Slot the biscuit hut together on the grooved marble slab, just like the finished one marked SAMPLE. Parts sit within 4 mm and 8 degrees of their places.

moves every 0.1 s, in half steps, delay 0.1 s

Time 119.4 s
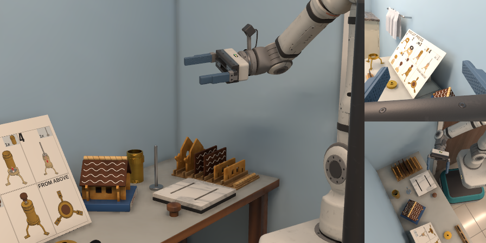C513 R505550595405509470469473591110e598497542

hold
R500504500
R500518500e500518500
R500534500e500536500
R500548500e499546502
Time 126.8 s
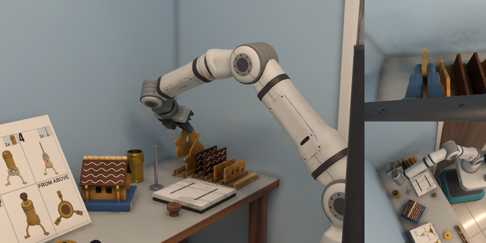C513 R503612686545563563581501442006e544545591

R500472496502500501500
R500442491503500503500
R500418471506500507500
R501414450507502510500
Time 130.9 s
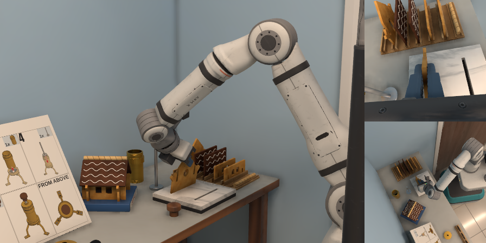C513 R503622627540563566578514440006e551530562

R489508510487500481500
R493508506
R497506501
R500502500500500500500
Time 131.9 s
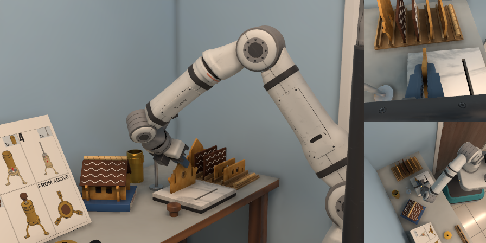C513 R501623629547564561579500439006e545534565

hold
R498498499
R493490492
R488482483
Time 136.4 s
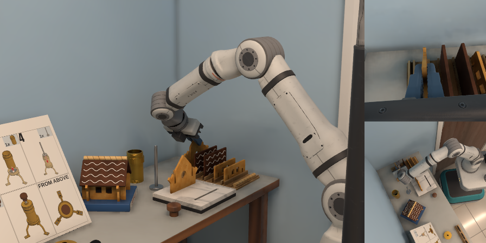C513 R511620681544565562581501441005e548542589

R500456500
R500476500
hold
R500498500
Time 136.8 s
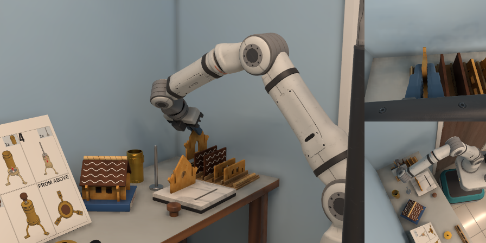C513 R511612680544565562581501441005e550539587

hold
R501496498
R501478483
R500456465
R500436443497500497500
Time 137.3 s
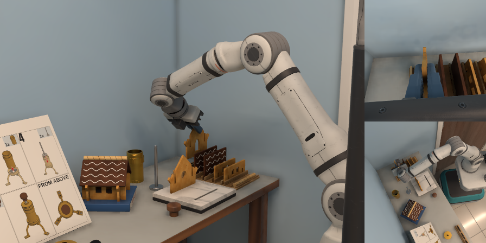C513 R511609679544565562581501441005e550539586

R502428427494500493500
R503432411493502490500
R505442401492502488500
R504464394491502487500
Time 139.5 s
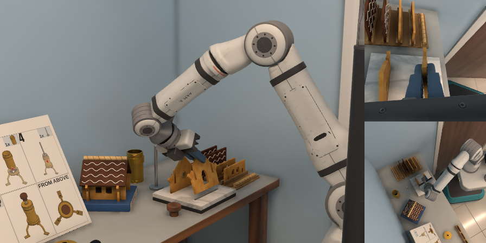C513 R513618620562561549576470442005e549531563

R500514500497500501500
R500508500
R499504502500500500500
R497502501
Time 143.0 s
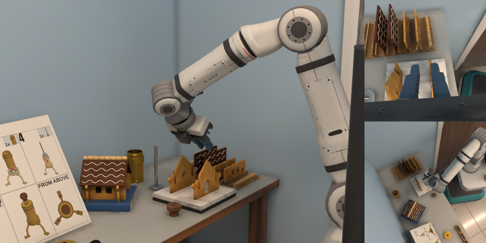C513 R516605620544571556579500439017e566522556

R535462597486498511500
R537490602486498511500
R537516602486498511500
R533544596486498511500
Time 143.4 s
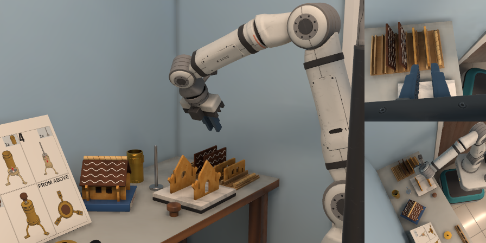C513 R523599640537579548580500440017e573521560

R528572583486498511500
R522588567487498509500
R518596552490498508500
R515588540492498507500
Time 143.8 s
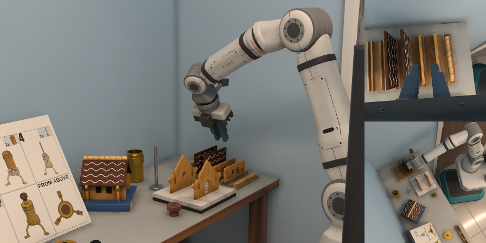C513 R529614657530586541580500440017e571524571

R512570527493498506500
R506544516
R502520505
hold
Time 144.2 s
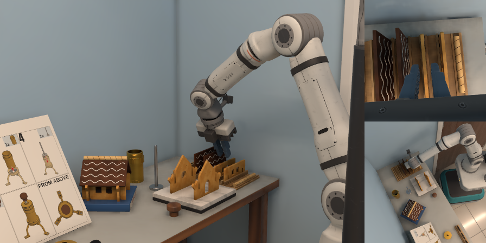C513 R531626662527589537581500441017e568527579

hold
hold
R500514504502500501500
R502526505504498502500
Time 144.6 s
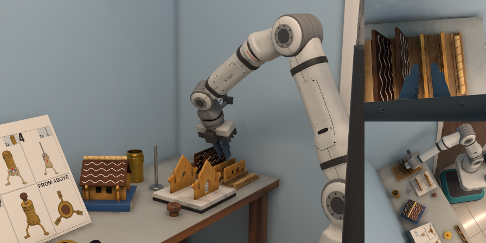C513 R531627662527589538581500441017e568527579

R504532506
R502526505
R502520505
R503516503
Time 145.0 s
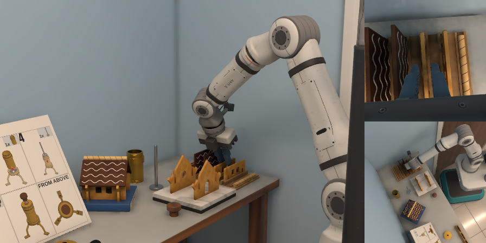C513 R531633663526588539581502442017e567529581

R502508501
hold
hold
R500500500500500500490
hold
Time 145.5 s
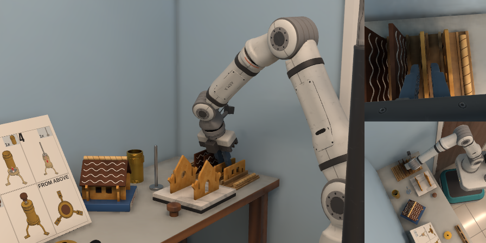C513 R532634663526588539581502442017e566529582

hold
hold
R500492500
R500482500
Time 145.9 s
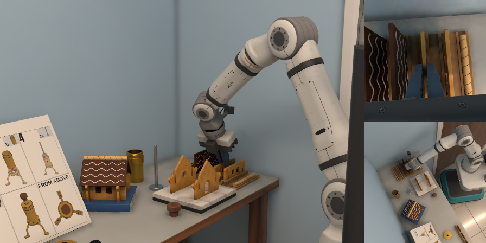C513 R532634663526588539581502442005e566529582

R500460500
R501438498
R501426498
R500430500
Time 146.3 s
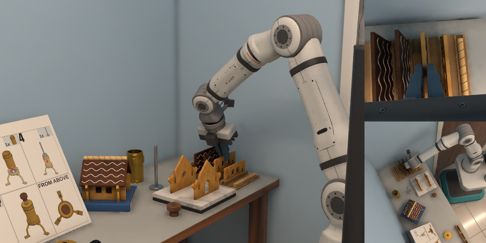C513 R532627663526588539581502442006e568527579

R500452500
R500476500
hold
hold
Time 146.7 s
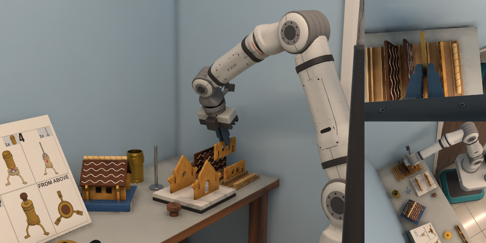C513 R532617663526588539581502442006e571525576

hold
R494496493512488499500
R491490487523476497500
R483484479534462498500
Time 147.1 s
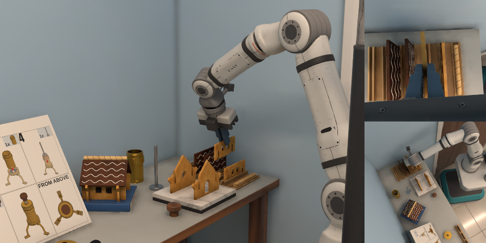C513 R531616663524586545584504446006e571525575

R479484478538452499500
R475484473536444503500
R473482468532442508500
R470484464524438511500
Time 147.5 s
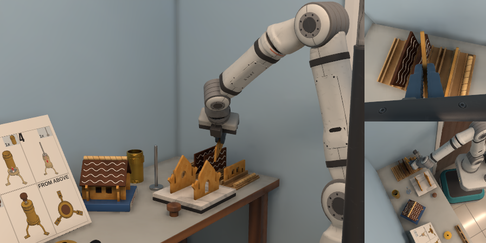C513 R527613658504571570597514480006e578520563

R469486462517438512500
R473490462507444510500
R476492465502450505500
R479492469499454502500
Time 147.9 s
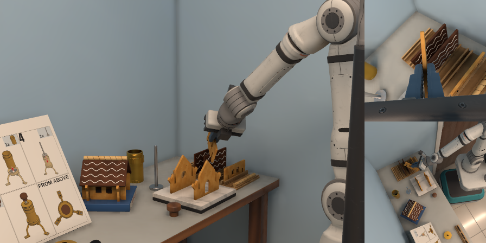C513 R521610650470563571595521522006e588518554

R485496469495462498500
R490496478495474496500
R493498490497486497500
hold
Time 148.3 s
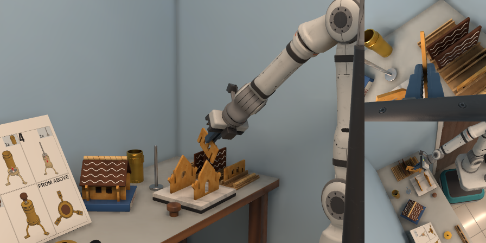C513 R518609645455565561588521543006e592517550

hold
hold
R495498491498492499500
R490496482496484498500
R488494473494474493500
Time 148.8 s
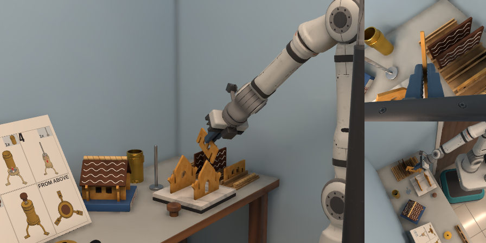C513 R517609644453566559587521545006e593517550

R485494469492468488500
R488496468490468482500
R490498469490470478500
R493500471492472474500
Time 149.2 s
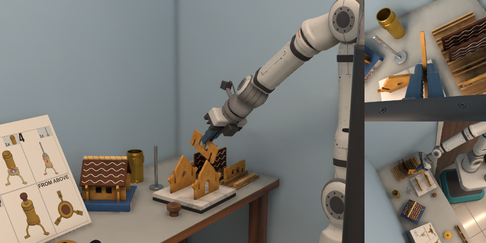C513 R515608638447572546577518561006e594517549

R494502473494474473500
R494504473495476472500
R494504475497478472500
R496508480499484478500
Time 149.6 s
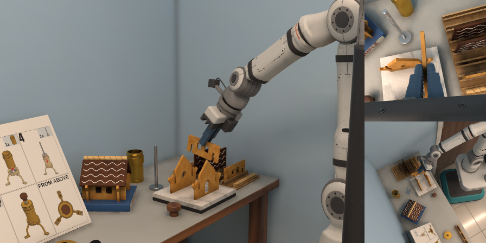C513 R514609632455583533567507574006e593517550

R497512483500490485500
R496510489
R498504495
hold
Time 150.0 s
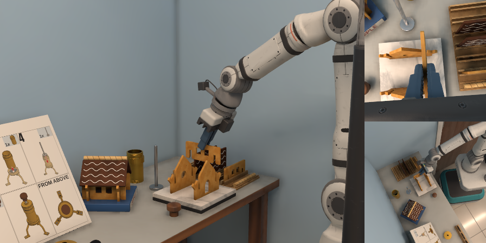C513 R513611629462588529561500579006e591517551

hold
R500510500498500499500
R502520501
R502526501
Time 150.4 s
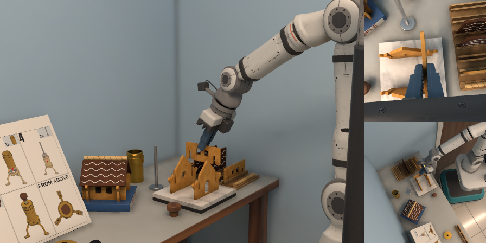C513 R513611629462588529561500579006e591517551

R500522500
R500522500
R500524500
R500528500
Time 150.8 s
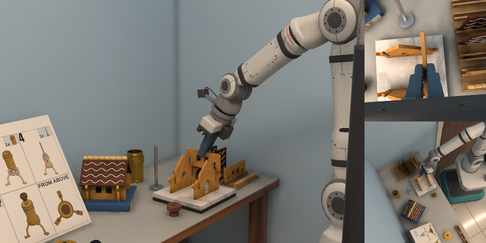C513 R513616629463588529561500579006e589518553

R500526500
R500526500
R501524498
R501522498
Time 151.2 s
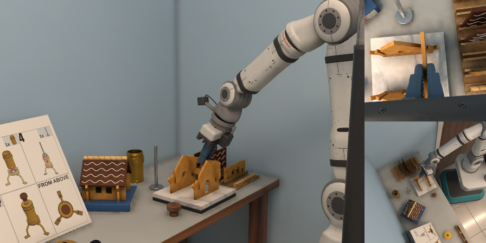C513 R513622629463588529561500579006e587518555

R500518500
R500520500
R500524500
R500524500
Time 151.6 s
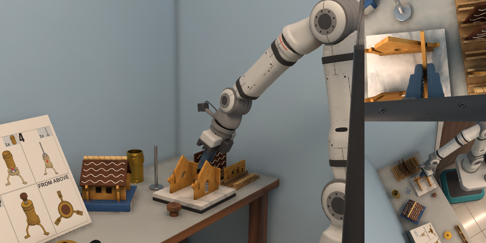C513 R513626629463588529561500579006e585518557

R500518500
R500510500
hold
hold
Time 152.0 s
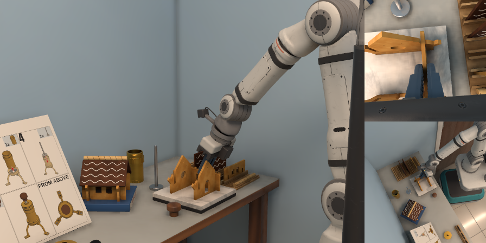C513 R513630629463588529561500579006e583519560

hold
R500500500500500500511
hold
hold
hold
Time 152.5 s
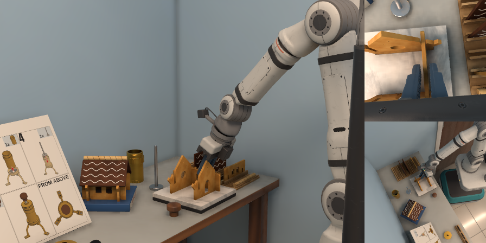C513 R513630629463588529561500579016e583519560

R500492500
R500480500
R505468504500496496500
R513464515501488492500
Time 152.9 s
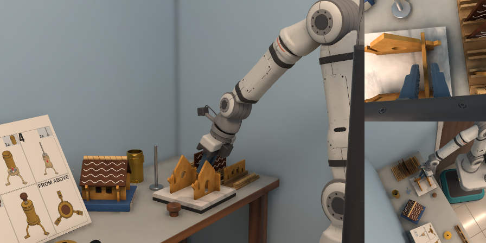C513 R513628629463588528561500579017e584519559

R522474525502474481500
R528488530504458471500
R532500532505448465500
R532502532506446463500
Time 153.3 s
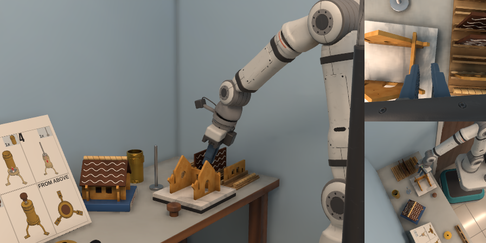C513 R517623634471593523541490591017e585519559

R531502529506446463500
R529500528506446463500
R529500528507446461500
R530500531507446461500
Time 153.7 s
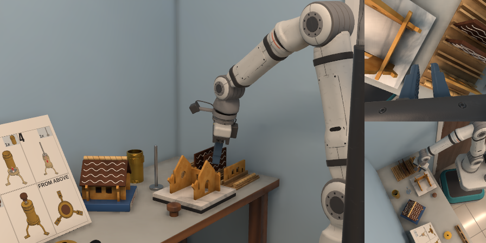C513 R524624640488597519500481598017e581520565

R528502530506446463500
R530500531506446463500
R530500531506446463500
R529502533507446461500
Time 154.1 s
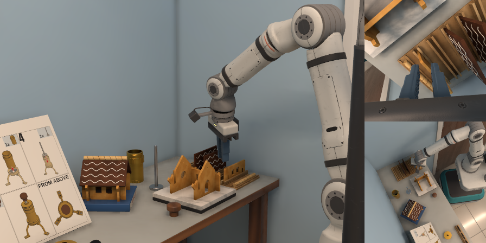C513 R530624646506597522458483589017e578522569

R528504535506448463500
R528504535505450465500
R527506532504458471500
R523514528505470480500
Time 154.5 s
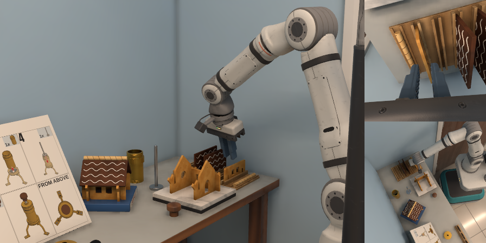C513 R536625653521593530426495567017e575523573

R515514520503484488500
hold
R501500503501498498500
hold
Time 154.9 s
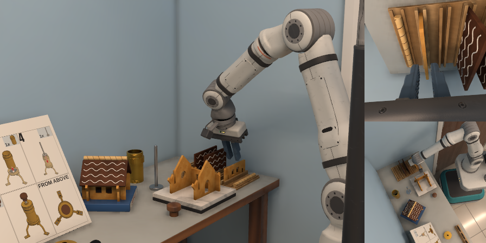C513 R538627657524591534419500559017e573524575

hold
R502514501
R503526503501500498500
R502532505
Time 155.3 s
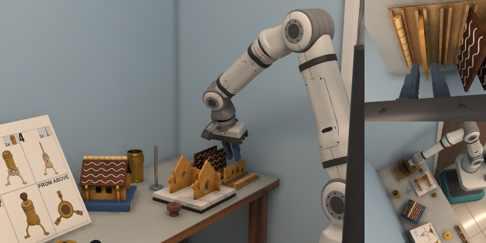C513 R538628657524591534419500558017e573525575

R502526505
R503520503
R503516503
hold
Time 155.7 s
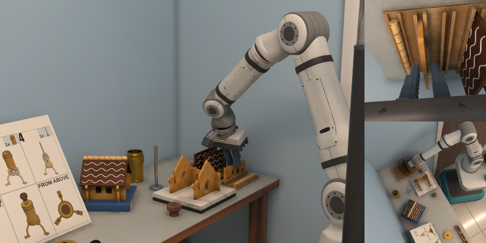C513 R539634658525591534419500558017e571526578

hold
R501500498
R500500500500500500490
R500500500
hold
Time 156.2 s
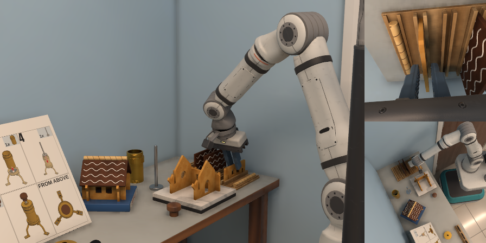C513 R539634658525591534419500558017e571526579

hold
hold
hold
R500492500
R500482500
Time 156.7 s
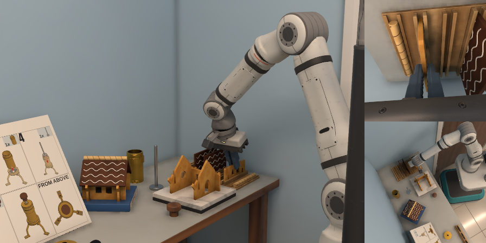C513 R539634658525591534419500558006e571526579

R500462500
R500438500
R500426500
R500430500
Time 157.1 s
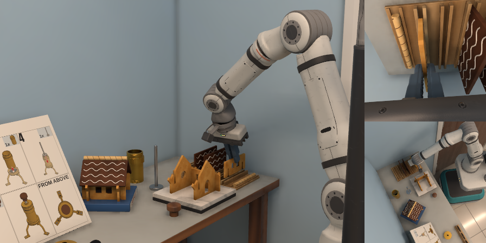C513 R539627658525591534419500558006e573525576

R500452500
R500476500
hold
hold
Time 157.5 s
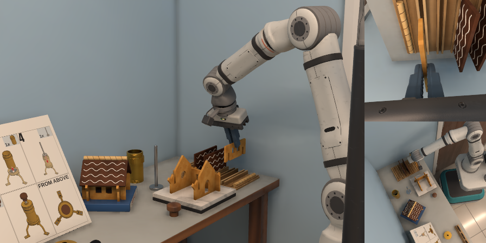C513 R539617658525591534419500558006e576523572

hold
R490476489500486500500
R478450477500468500500
R467428461500452500500
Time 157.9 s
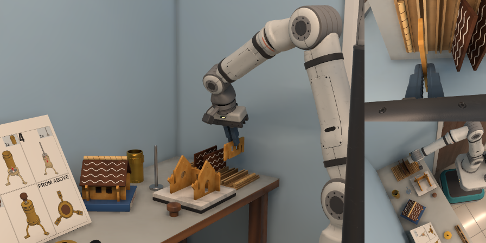C513 R537614657523591536415500553006e577523571

R460426453500442500500
R451432447500438500500
R448442441500436500500
R443458437498436499500
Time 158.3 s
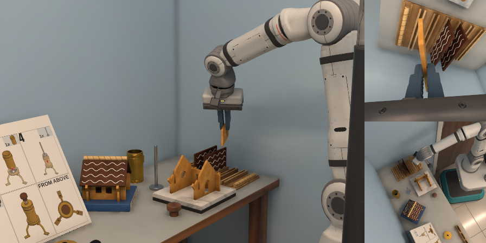C513 R529600647507590542401500515006e584519559

R440474433497436501500
R440492429497438501500
R439504426499436502500
R437518426500436500500
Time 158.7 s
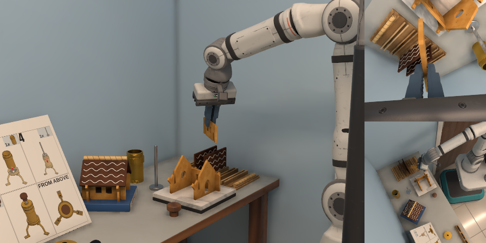C513 R517595633488591540405500470006e591517551

R439530426498436499500
R444548431498440499500
R451560438497444501500
R463562455499458502500
